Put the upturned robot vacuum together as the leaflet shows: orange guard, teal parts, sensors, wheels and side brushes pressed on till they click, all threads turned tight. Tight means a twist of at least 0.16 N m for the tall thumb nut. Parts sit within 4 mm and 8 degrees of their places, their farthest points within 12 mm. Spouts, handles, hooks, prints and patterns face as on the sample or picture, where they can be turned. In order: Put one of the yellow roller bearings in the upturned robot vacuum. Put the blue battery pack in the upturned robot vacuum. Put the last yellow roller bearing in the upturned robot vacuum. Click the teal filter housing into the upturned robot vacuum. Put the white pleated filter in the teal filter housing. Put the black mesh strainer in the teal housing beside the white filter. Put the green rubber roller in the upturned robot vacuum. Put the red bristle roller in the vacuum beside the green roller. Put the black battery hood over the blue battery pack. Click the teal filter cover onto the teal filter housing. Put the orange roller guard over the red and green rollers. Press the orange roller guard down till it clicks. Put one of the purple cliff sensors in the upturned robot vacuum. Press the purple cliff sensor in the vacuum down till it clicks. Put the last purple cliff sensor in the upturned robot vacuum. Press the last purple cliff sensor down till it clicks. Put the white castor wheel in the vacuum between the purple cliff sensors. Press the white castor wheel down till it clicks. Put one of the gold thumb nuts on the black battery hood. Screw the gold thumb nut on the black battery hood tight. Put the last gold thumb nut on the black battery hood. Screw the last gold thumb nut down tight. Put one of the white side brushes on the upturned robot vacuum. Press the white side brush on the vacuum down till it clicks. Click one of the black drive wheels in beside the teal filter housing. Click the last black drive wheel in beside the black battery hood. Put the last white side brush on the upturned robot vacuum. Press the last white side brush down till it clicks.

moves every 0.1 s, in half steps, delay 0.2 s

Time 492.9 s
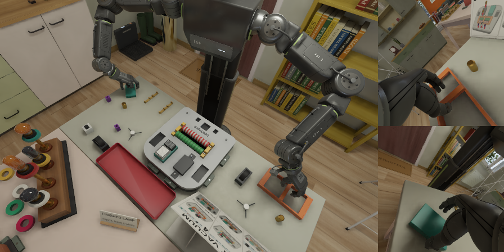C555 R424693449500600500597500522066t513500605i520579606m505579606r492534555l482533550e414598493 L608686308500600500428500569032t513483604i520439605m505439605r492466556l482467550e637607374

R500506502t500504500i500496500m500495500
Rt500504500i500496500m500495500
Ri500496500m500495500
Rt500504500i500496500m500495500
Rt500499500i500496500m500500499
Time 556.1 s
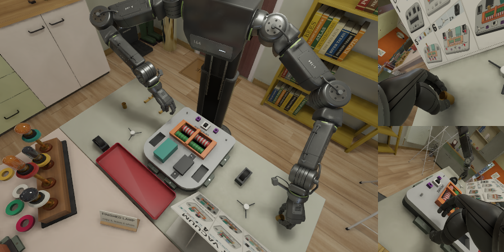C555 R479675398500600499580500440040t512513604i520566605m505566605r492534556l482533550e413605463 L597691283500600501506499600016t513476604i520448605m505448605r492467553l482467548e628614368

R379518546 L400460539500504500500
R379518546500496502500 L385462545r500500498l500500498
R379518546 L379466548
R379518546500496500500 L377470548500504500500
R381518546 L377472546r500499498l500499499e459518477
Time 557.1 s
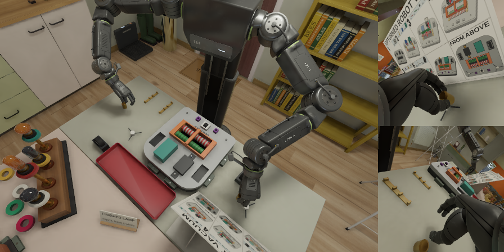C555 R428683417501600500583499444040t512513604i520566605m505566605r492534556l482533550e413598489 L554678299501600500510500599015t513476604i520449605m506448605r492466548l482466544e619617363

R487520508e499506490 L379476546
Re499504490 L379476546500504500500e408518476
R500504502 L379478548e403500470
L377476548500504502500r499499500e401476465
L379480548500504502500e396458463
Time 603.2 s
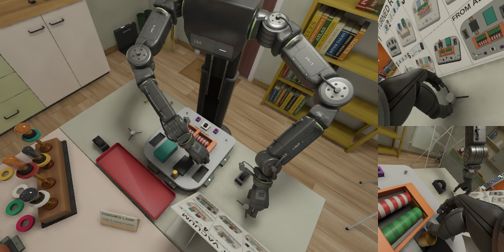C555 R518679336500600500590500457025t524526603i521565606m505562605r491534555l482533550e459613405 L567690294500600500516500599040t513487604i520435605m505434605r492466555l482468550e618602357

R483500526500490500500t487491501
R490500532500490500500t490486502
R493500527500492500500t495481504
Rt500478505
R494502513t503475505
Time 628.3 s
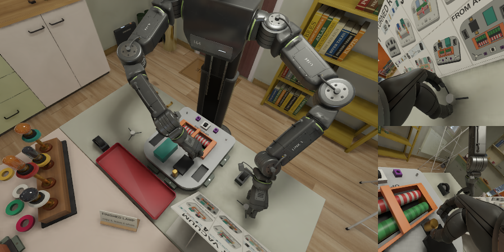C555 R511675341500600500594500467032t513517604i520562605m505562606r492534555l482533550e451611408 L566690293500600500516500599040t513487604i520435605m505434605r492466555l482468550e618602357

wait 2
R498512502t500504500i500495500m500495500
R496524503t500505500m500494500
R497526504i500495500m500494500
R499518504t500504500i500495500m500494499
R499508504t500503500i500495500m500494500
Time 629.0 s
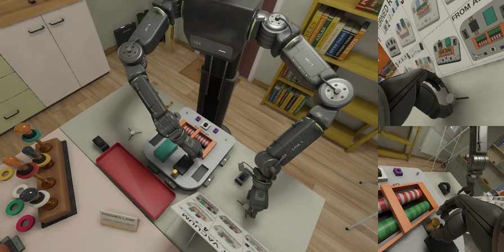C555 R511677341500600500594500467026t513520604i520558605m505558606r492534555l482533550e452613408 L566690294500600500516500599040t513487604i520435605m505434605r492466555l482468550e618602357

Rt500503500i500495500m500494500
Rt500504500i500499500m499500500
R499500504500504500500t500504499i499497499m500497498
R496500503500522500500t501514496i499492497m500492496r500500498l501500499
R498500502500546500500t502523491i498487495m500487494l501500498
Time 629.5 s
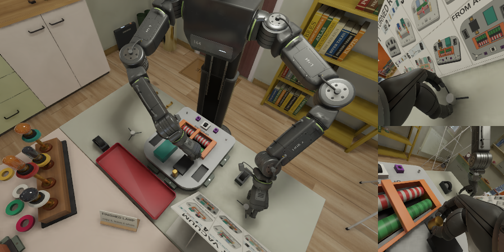C555 R511680341500600500594500467018t513524605i520554606m505553606r492534555l482533550e452614408 L567690294500600500516500599040t513487604i520435605m505434605r492466555l482468550e618602357

R498498502500562500500t502519493i498489496m499489495r500500497e476464501
R499498504500568500500t503521492i498488496m499488495l500500498
R499498504500560500500t505523490i497487495m499487494r500500498l500500498
R501498504500552498500t507524490i497486495m499486494r500500498
R500498502500534498500r500500498l500500498e499484496
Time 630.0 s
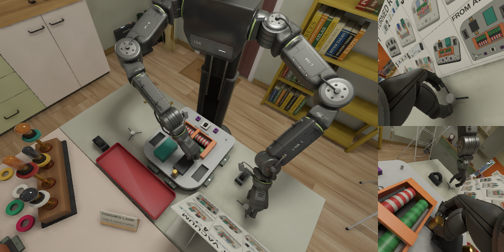C555 R511680341499600501576501436014t509526604i521552605m505552605r492534552l482533547e448609408 L566690294500600500516500599040t513487604i520435605m505434605r492466555l482468550e618602357

Rt509523490r500500498
R498498502
Rt511524490r500500498l500501498
hold
R498498502500506500500
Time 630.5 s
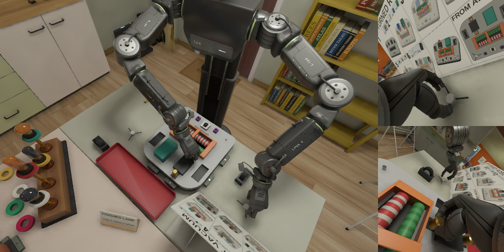C555 R511680341500600500563500422013t508526603i520552605m504552605r492534550l482533545e448606408 L566690294500600500516500599040t513487604i520435605m505434605r492466555l482468550e618603357

R499498504500526502500
R499498504500550502500t511525490r500501499l500501499
R499498504500564500500
R498498502498568498500
R498498502498562500500t513525489r499501499
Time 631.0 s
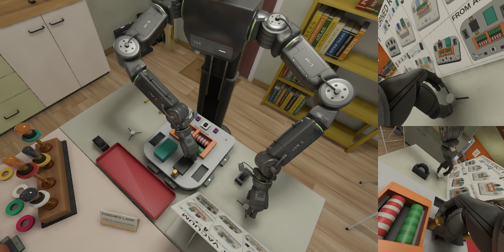C555 R511680341500600501549501413013t508526603i520552605m504552605r492534548l482535543e448607408 L566690293500600500516500599040t513487604i520435605m505434605r492466555l482468550e618603357

R501498504498554500500
R503498504500546500500i497485494m501490494
R503498504500538500500
R503498504500526500500
Rt514524490m500492497r500501500
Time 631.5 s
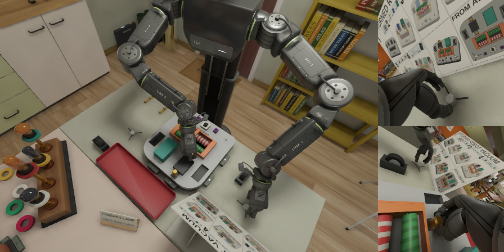C555 R510680341500600500510500400011t508527603i520553605m504549604r491535547l482535543e450614409 L566690293500600500516500599040t513487604i520435605m505434605r492466555l482468550e618602357

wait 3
R507496507t511518493i499487495m499494497
Rt504506498i500496499m500498499
R507494505t500499500i500501500m500501500
R507492505t500499500i499501500
R505486505t501498500i499501500m500502500
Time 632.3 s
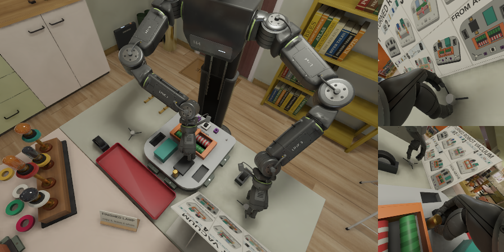C555 R510680341500600500501500400010t509528603i520553605m505548604r491536547l482535543e451616409 L566690293500600500516500599040t513487604i520435605m505434605r492466555l482468550e618602357

R505484505t501498500i499502500m500502500
Rt502495500i500505500m500507500r500499501l500499501
R501492504t503491500i500509499m500510499r500500503
Rt504492501i501506500m500511500r500499503l501498504
Rt503496501i501502500m500506500r500499506l500499503
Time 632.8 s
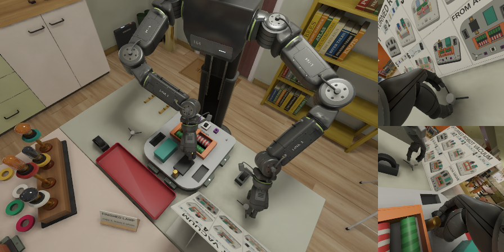C555 R511678341500600500501500400019t509524603i519557606m506554605r491536547l482535543e451615409 L566690294500600500516500599040t513487604i520435605m505434605r492466555l482468550e618602357

Rm500501501l501499505
R500500502500494500500r500499504e501492496
R500498502500466500500i500499500l501500503e488480500
R501496504500434500500r500500501
R499496504500410500500r500500501l500500501
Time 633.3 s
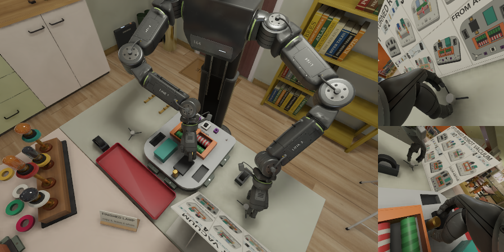C555 R511678341500600500502500400033t512517604i520562605m506562605r491534554l482533548e451614409 L566690294500600500516500599040t513487604i520435605m505434605r492466555l482468550e618603357

R499496504500400500500
R496496503500400498500
R496492499500402498500
R497492496498402498500
R502492500497404496500
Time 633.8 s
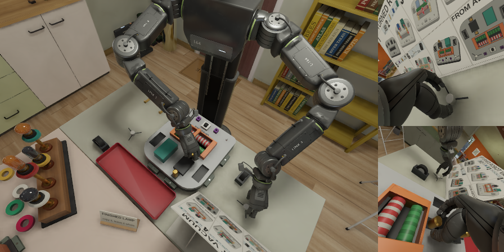C555 R511678342499600501559502419032t513517604i520562605m506562605r492534555l482533550e447606408 L566690294500600500516500599040t513487604i520435605m505434605r492466555l482468550e618602357

R503496504497428496500
R503500506499460496500
hold
R501500504500496500500
R498498502
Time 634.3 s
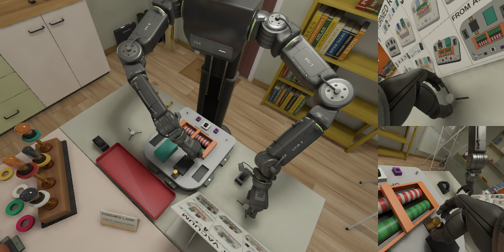C555 R511677341500600500594500466032t513517604i520562605m506562605r492534555l482533550e451611408 L566690293500600500516500599040t513487604i520435605m505434605r492466555l482468550e618602357

hold
hold
R500506502t500502500i500497500m500498500
R502512502498500500500t500505500i500495500m500495500
R502514502i500495500m500495500
R501512504t500504500i500494500m500495500
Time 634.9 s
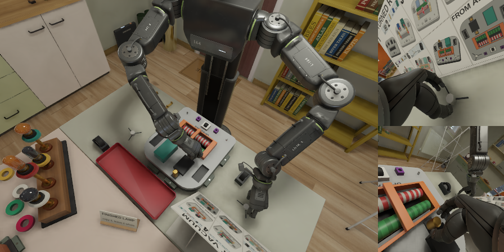C555 R511678341500600500594500467032t513517604i520561605m506561605r492534555l482533550e452612407 L566690294500600500516500599040t513487604i520435605m505434605r492466555l482468550e618602357

Rt500504500i500494500m500495500
Rt500504500i500494500m500495500
R498498502t500504500i500498500m500495500
R498498502500504502500t500504499i500496499m500497499
R498498502500524502500t501514496i499491497m499493497r500500498l500500499e492484499
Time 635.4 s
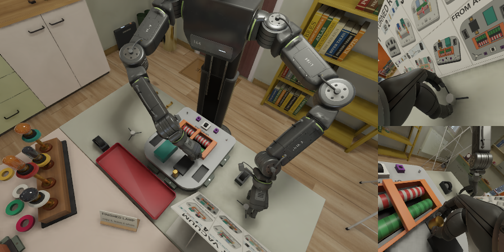C555 R511680341500600500595500467018t513523604i520554606m506554606r492534555l482533550e452613408 L566690294500600500516500599040t513487604i520435605m505434605r492466555l482468550e618602357

R498500502500546502500t502524491i498486495m499488494l501500498
R498498502500562500500t503527488i497485494m499487493r500500497
R498498502500568500500t503527489i497485494m499486493l501500498e489446489
R498498502500568498500m499485493r500500498l500500498
R498498502500564498500t506526489r500500498l500500498
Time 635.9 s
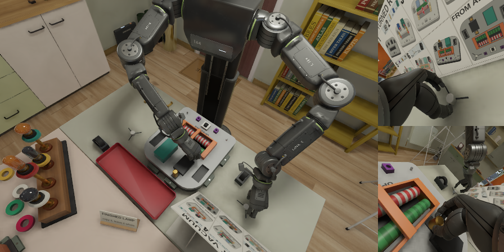C555 R511680341499600500585501448014t512525604i521551605m505553605r492534553l482533548e450609407 L566690294500600500516500599040t513487604i520435605m505434605r492466555l482468550e618602357

R498498502498560498500t508525489r500500498l500500498
R498498502498554500500
R498496502498538500500t512525489r500500498l500501498
hold
Rt515525489m500484492r500501498l500501498
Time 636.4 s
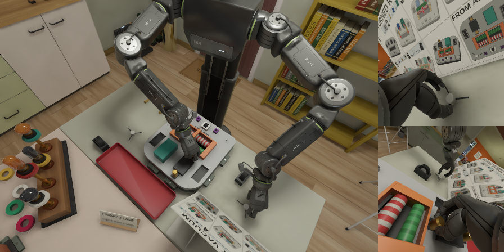C555 R511680341500600500553501415011t506527603i521549605m504553605r492534551l482533545e449604407 L566690294500600500516500599040t513487604i520435605m505434605r492466555l482468550e618602357

hold
Rt517525489i496488495l500501499
R498496502500504500500
R498496502500516500500t518526488r500501499
R498498502500528500500
R498496500500536500500e508514499
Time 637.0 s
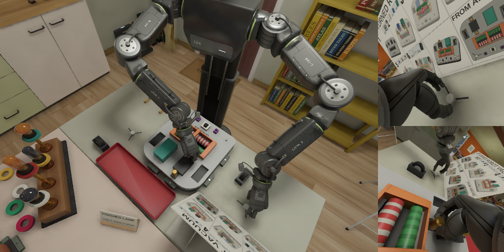C555 R511680341500600500546500411011t506527603i521549605m506553605r492535548l482535543e448605407 L566690293500600500516500599040t513487604i520435605m505434605r492466555l482468550e618602357

R498496500500536500500t519526488i496487495m498483492r500501499
R498496500500526500500
hold
hold
Rt518527487i496487494m503485493
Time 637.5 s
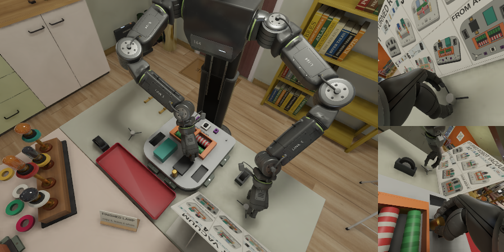C555 R511680341500600500526500404012t507527603i521548605m503553605r492536547l482535543e449608407 L566690294500600500516500599040t513487604i520435605m505434605r492466555l482468550e618603357

hold
Rt514521492i497490496m502488495
Rt505508498i499496499m499495498
Rt499500500i501500500m497500500
R498494502t500499500i500501500m497501500
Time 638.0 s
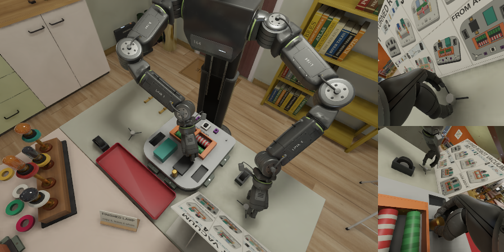C555 R511680341500600500525500403013t508526604i521549605m505553606r492536547l482535543e449609407 L566690294500600500516500599040t513487604i520435605m505434605r492466555l482468550e618603357

R498492502t501498500i499502500m498501500
R496488503t501498500i499503500m499502500
R498486502t502495500i500507500m500506500r500499501l500500501
Rt504493500i499511499m502508500l500500502
R501492504t504495500m503506499r500498505l500499503
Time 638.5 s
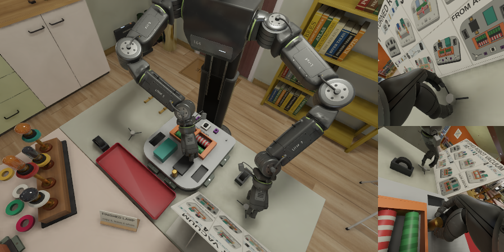C555 R511679341500600500524500403019t507523604i521553606m501555606r492536547l482535543e449608407 L566690293500600500516500599040t513487604i520435605m505434605r492466555l482468550e618603357

Ri499505500r500499504l501498505
Rt502499501m502500500
Rr500501503l500500502
Rt501497500i500502500m501503500r500501503l500500501 L498500502t500497500i500503500m500502500
R498490502t501496500i500504500m500505500r500500502l500500501 L498514502t500495500i500505500m500505500
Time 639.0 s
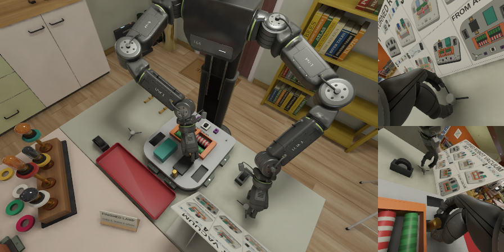C555 R511678341500600500524500403033t512517604i520562605m505562605r492534552l482533548e449607407 L566690294500600500516500599040t513487604i520435605m505434605r492466555l482468550e618603357

R495478505r500500502 L499528504500498502500
R479464507500504500500m500502500l500500501 L499532504t500496500i500505500m500505500
R459456509500510500500t500499500r500499501 L501524504t500496500i500505500m500505500
R427460516500520500500e451472527 L498512502
R400472519500526500500e439476540 Lt500496500i500505500m500505500
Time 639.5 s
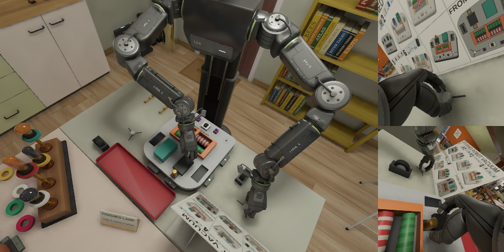C555 R509674341500600500523500403041t513513605i520566605m505566605r492535555l482533549e447606408 L566694294499600501515499599029t513482604i520441605m505440605r492466555l482468550e616605357

R380488524500530500500e434484551 Li500504500m500505500
R372496525500532500500e435492557 Lt499496500i500505500
R372502525500534500500e439496560 L501498504t499496500i500505500m500505500
R372502525500534500500e445496560 Lt500496500i500505500m500505500
R372502525500532500500e451496559 Lt500499500i500501500m500501500
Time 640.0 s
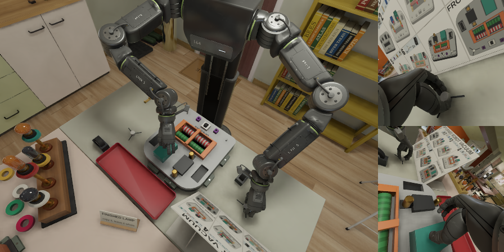C555 R486670345500600500503500400041t513513605i520566605m505566605r492534555l482533550e435601417 L566696294500600501515500599018t513478604i520447605m505447605r492466555l482468550e616606357

R372504525500532500500e455494558 Lt501493498i499502499m500502498
R372508525500532502500e461496556 L499490504t501488497i499503499m500503498r500500498l500500498
R372512525500534502500e467498553 L497478506498504500500t501487496i499505498m500505497
R372514525500534502500e472500548 L495464521498516500500t501488497i499507498m500506498r500500497l501500498
R372514525500532500500 L493452539500532500500l501499498
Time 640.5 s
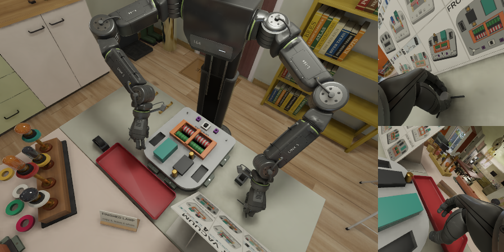C555 R459671350500600500478500402041t513513605i520566605m505566605r492534555l482533550e423600430 L566695294499600501515500599016t513476604i520448606m505448605r492466554l482468549e616606357

R372514525500532500500 L490440560500548500500r500500498
R372514525500532500500 L486432575500560500500r500500498l500500498e552450525
R374514525500534502500 L483430583500568500500
R376514524500532502500 L483434587500572500500r500500498l500500498
R384514523500530502500 L483448587502572500500
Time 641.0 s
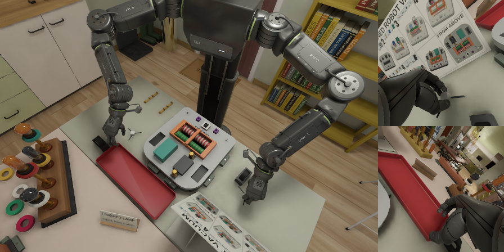C555 R431674355500600500455500411041t513513605i520566605m505566605r492534555l482533550e418601441 L564684304500600500543500590015t513476604i520449605m505448605r492466551l483467546e625599361

R398514519500526500500e495502511 L483464587502572500500r499500498e534480528
R419516517500522500500 L481478585502572500500e525494523
R443520512498516502500 L481490587500574502500
R467520506 L481494587500574502500
R486518504 L481496587500572502500r500499499l500499499
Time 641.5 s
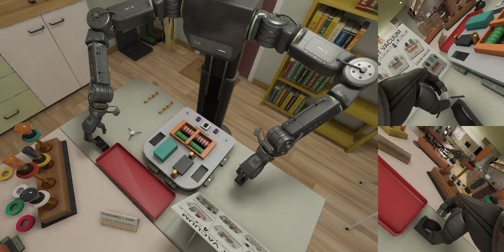C555 R408678359501600501438501422041t513513605i520566605m505566605r492534555l482533550e416601445 L560675322501600500583499556015t513476604i520449605m505448605r492466549l482467544e634592367

R498512502 L481496587502572500500
R500506502500500500500 L481496587502572500500
L483496587502574500500
L483496587500574502500
L483498587500574502500
